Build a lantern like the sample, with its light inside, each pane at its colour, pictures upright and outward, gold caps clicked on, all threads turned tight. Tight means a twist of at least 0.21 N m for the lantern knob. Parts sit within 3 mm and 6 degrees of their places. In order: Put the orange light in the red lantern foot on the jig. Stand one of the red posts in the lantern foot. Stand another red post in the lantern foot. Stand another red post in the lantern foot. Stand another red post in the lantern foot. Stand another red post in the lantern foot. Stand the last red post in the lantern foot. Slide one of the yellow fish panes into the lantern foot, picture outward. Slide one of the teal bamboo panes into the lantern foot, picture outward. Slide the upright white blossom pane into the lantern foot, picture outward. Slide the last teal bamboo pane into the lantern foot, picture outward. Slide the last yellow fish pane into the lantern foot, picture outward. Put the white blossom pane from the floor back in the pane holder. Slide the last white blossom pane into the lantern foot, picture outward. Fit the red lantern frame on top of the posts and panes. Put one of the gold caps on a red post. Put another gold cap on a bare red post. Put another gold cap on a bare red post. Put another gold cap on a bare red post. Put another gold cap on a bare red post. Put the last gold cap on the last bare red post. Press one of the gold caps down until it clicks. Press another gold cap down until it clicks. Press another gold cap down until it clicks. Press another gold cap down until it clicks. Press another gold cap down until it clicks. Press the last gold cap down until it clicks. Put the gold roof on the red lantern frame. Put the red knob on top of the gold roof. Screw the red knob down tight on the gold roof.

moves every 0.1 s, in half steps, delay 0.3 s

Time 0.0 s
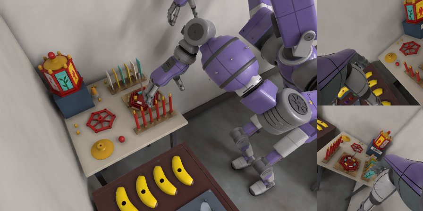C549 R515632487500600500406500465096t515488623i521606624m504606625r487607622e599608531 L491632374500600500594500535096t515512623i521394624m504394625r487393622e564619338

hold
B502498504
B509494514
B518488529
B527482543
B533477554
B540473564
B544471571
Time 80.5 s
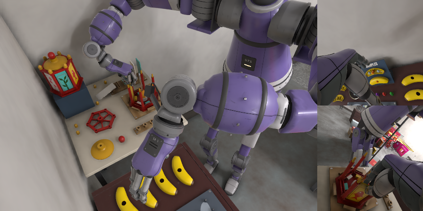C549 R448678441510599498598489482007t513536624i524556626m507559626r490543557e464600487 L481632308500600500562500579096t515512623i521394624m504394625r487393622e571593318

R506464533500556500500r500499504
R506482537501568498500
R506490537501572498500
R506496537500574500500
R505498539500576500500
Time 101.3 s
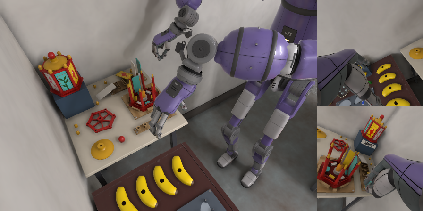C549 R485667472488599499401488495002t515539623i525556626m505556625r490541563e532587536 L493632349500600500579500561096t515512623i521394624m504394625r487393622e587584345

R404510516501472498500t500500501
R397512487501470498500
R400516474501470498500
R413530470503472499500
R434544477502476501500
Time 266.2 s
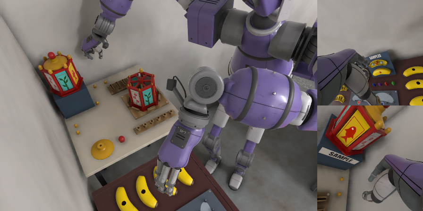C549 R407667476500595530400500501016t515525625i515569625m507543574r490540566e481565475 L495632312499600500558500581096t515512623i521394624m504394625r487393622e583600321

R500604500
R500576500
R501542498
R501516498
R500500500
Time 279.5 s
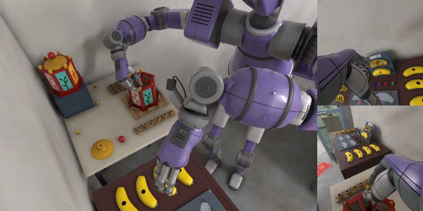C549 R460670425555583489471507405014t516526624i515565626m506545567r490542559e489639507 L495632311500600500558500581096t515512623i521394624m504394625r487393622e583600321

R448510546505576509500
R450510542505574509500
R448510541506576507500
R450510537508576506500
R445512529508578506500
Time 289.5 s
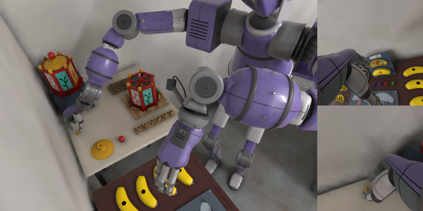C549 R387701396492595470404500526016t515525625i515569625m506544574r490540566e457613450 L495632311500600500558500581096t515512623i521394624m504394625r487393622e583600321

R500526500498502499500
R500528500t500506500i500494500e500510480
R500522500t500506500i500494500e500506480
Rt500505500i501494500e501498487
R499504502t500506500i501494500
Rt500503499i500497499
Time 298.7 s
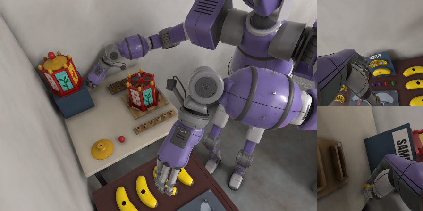C549 R394707470453584528449500414004t515532625i516558627m507543574r490540566e497661498 L495632311500600500558500581096t515512623i521394624m504394625r487393622e583600321

R500472500t501506499i501493499m500500497r500500497
R498440499m500500497r500501498
R500414500t501507499
R507394499
R517382496
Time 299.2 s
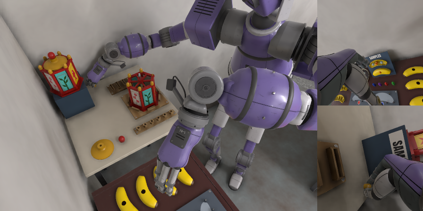C549 R394703471453584528449500414003t515532625i516558626m507544569r490540561e497660499 L494632311500600500558500581096t515512623i521394624m504394625r487393622e583600321

R537388489500494500500
R558398485500482500500
R580424486500456500500t501509497i501492497
R593448485500432500500i501491497r500501499
R600470483498420499500m500501499r500501498
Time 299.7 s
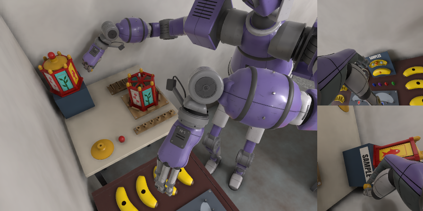C549 R399674469452584526452500412003t515532625i516558627m507543567r490541561e497653505 L494632311500600500558500581096t515512623i521394624m504394625r487393622e583600321

R604484480498416499500t501509497m500501498
R604494479498416499500r500501498
R604500479498418499500i502490497m500500498
R600502479499418497500
R600502479499418497500
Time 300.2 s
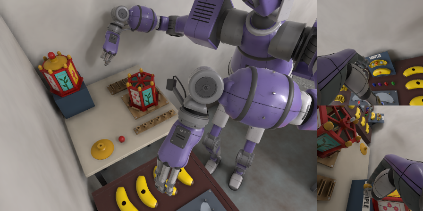C549 R425664463445583492515500401003t515533624i516558626m507545566r490542559e506652510 L495632311500600500558500581096t515512623i521394624m504394625r487393622e583600321

R603502476499416497500e503478514
R599506476497418497500e503448529
R599510476497420497500e501434533
R597514475497430497500e503434529
R583522478499456497500e514464519
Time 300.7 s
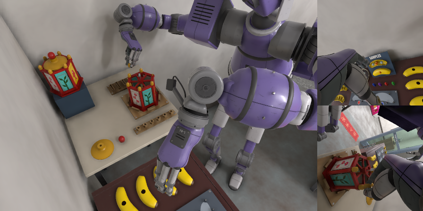C549 R453664455466583456578500438003t515533624i516557626m507544565r490543558e510651512 L494632311500600500558500581096t515512623i521394624m504394625r487393622e583600321

R562528482e528494512
R534520490t502509498i501491497
Rt502507499i500493498
R501502498i500494498m500500501r500499501
Rm500500502r500499502
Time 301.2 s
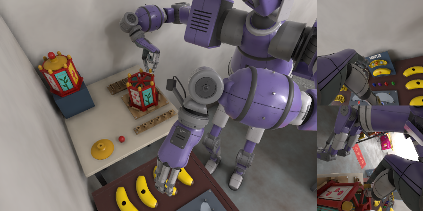C549 R475669449487583446597498474003t515533624i516557626m507544565r490543558e513640519 L495632311500600500558500581096t515512623i521394624m504394625r487393622e583600321

R500502500498498499500
R502508501494498500500m500500502
R502514501489500500500
R502518501
R502518501
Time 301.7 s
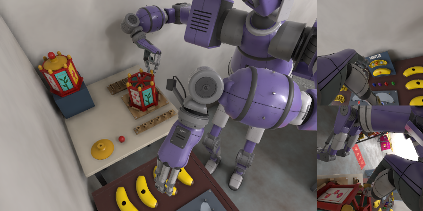C549 R476669449488583445597497475004t516533625i516558626m507544567r490542559e514641519 L495632311500600500558500581096t515512623i521394624m504394625r487393622e583600321

R500512500
hold
hold
Rt501505499i501495499r500500501
R499502502500498500500t500502500i500498500r500500501
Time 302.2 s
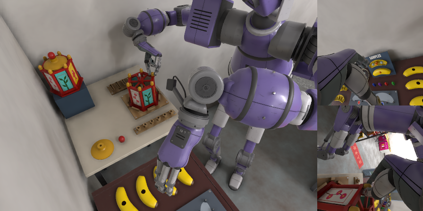C549 R476673449488580442597496475004t515533625i516558626m507544568r490542560e517643518 L495632311500600500558500581096t515512623i521394624m504394625r487393622e583600321

Rt500499500i500501500r500500499
R500500500t500499500r500500499
Rt501498500i500502500
Rt501497500i500503500
R500496500t500495499i499507499m500500501r500500501
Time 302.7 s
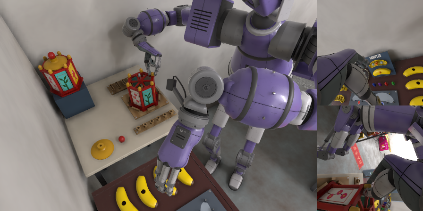C549 R476673449489580441597496476005t515532625i516559627m507544568r490542560e516643518 L495632311500600500558500581096t515512623i521394624m504394625r487393622e583600321

R500490500500502500500t500493499i499509499m500499503r500499504
R500480500t500496499m500498504r500499505
R500470500t500499500i500503500m499499504r500499505
R500462500
R500460500m500500502
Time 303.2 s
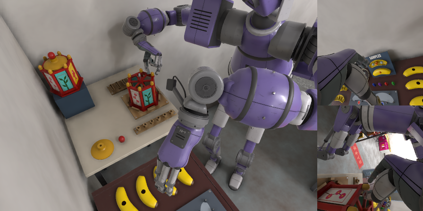C549 R476672449488580442597496475015t515525624i515567626m507544570r490541562e516643518 L495632311500600500558500581096t515512623i521394624m504394625r487393622e583600321

R501474498m500501502
hold
hold
hold
Rt504502500i500503500m500500501
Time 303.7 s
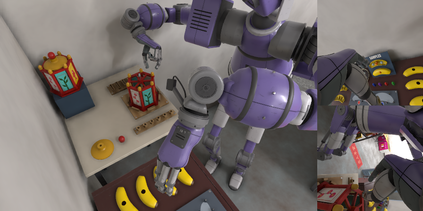C549 R476663449488580442597496475016t515525624i515568626m506543574r490540566e515641519 L495632311500600500558500581096t515512623i521394624m504394625r487393622e583600321

Rt527513498i500522500m499502517r500499507
Rt546533485i501549491m497527545r498508533
Rt546551469i505560479m496579544r495549553
Rt521559457i510548476m498599514r492593532
Rt497549461m501582482r494592500
Rt487529477i506510492r498555481
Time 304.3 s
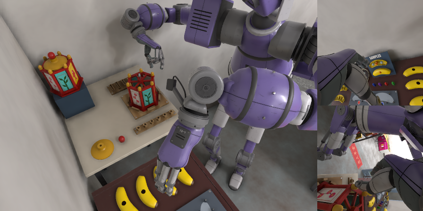C549 R476663449488580442597496475019t552545618i515603623m504555609r490541588e515641519 L495632311500600500558500581096t515512623i521394624m504394625r487393622e583600321

Rt495509492i503497503m501511490
Rt498496506i499455519m500478515r501494505
Rt497483517i496413501m500420518r503446519
Rt487474523i495414463m501393480r506404493
Rt476471519i496450446m502419442r506412452
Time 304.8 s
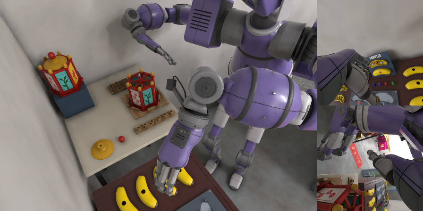C549 R476663449488580442597496475027t560602575i526636605m504651605r483640603e515642519 L495632311500600500558500581096t515512623i521394624m504394625r487393622e583600321

Rt480480511i499486463m501466448r503453442
Rt487489504i500499487
Rt496495501i500500494m500500493r501500490
Rt499497501m500501495r500501494
R499502502510502496500m500501496
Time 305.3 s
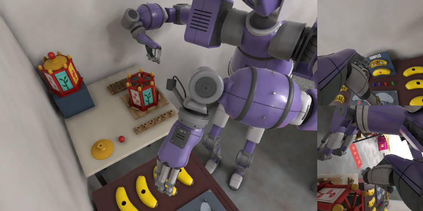C549 R476663449488580442597496475000t537569601i521541568m506539570r490536567e515642519 L495632311500600500558500581096t515512623i521394624m504394625r487393622e583600321

R502508505527508487500t500499500e479468504
R503514508541512480500e466454503
R502518510551514476500e453450498
R501522509555516471500t499500500e447450493
R501524509555518467500e440454483
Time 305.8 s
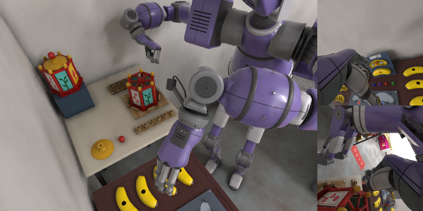C549 R476665450492588453595494471000t535565602i521542564m505540564r490538559e513639519 L495632311500600500558500581096t515512623i521394624m504394625r487393622e583600321

R500526506552516468500e438462476
R498528504551516467500e435466469
R497528501537512474500e451476473
R498528499
R500528500
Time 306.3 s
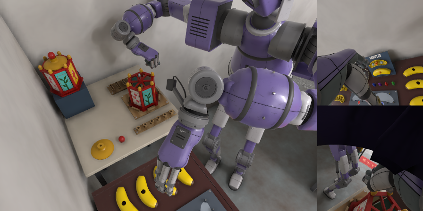C549 R478672454516599501587486452000t535565602i521542563m505540564r490538559e498626516 L495632311500600500558500581096t515512623i521394624m504394625r487393622e583600321

R501528503e503516499
R501528503e504520500
R500524504500500500500
R500524506
R500522506
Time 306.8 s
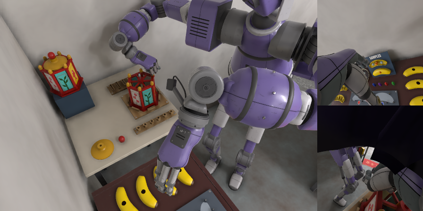C549 R478679455525596511583484447000t535565602i521542563m505540564r490538558e491624512 L495632311500600500558500581096t515512623i521394624m504394625r487393622e583600321

hold
Rr501500502
Rm500499502
Rm500499503
R498522504
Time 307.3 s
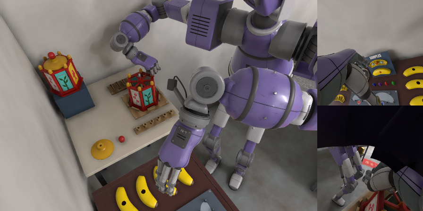C549 R478680455524597509584484448000t535565602i521542563m506541562r490538557e492626512 L495632311499600500558500581096t515512623i521394624m504394625r487393622e583600321

R500524506r500499502
R500526506
Rm500500504r499499503
R498524506m499500504
Rm499500504
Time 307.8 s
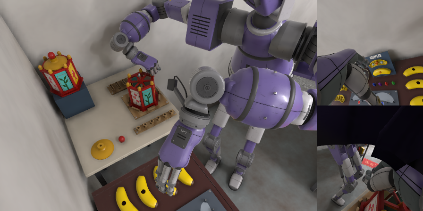C549 R478680455524597509584484448000t535565602i521542563m506540562r491538558e492626512 L495632311499600500558500581096t515512623i521394624m504394625r487393622e583600321

R498520506m499500504
R497496501
R494472500m500500504
R474456511
R451458525m500500498r500500499
R439484533
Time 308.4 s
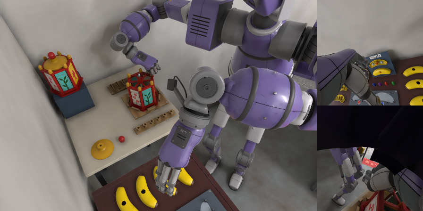C549 R478679455524597510584485447000t535565602i521542563m505540565r490538560e492626512 L495632311500600500558500581096t515512623i521394624m504394625r487393622e583600321

R440508534r500500498e479486487
R462522523
R489528506
R500530500
R499530502
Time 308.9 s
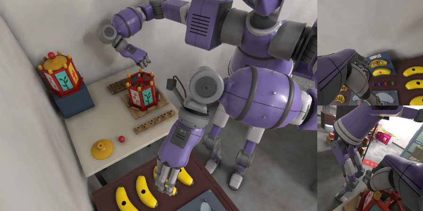C549 R466673462525596511583484447000t535565602i521542563m505540564r490537559e488625510 L494632311500600500558500581096t515512623i521394624m504394625r487393622e583600321

R498530504
R500530506
R499530508r501500502
Rm501500502
hold
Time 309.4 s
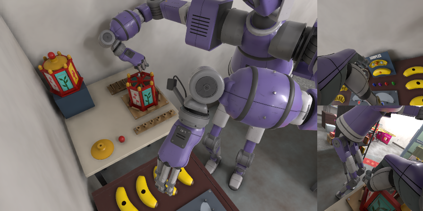C549 R464679462525596510584484448000t535565602i521542563m505540563r490537557e486624509 L495632311499600500558500581096t515512623i521394624m504394625r487393622e583600321

Rm500500503r500500503
Rr500500504
R498506504m499500504
R500480500r500500504
R486462488
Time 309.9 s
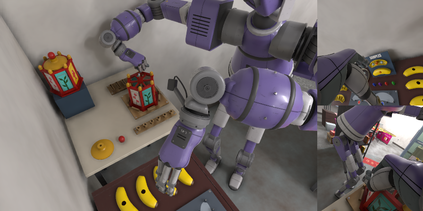C549 R464680463523597509584485448000t535565602i521542563m506541562r490538557e487625509 L495632311499600500558500581096t515512623i521394624m504394625r487393622e583600321

R461454473m500499500r500500499
R443472465m500500499
R437498463m500500498r500500498
R454518474
R479526489
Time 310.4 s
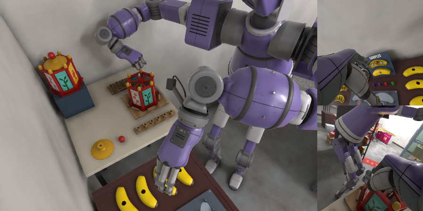C549 R460673460524596511583485447000t535565602i521542563m505540566r490538561e484624506 L495632312500600500558500581096t515512623i521394624m504394625r487393622e583600321

R496530498
R501532503
R498530504
R498528506
R499532508
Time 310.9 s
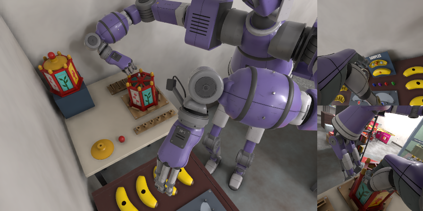C549 R451677455525596511583485447000t535565602i521542563m505540564r490538559e475621498 L495632311500600500558500581096t515512623i521394624m504394625r487393622e583600321

Rm500499502r500499502
hold
Rm500499503
hold
R500512506m500499504r499499503
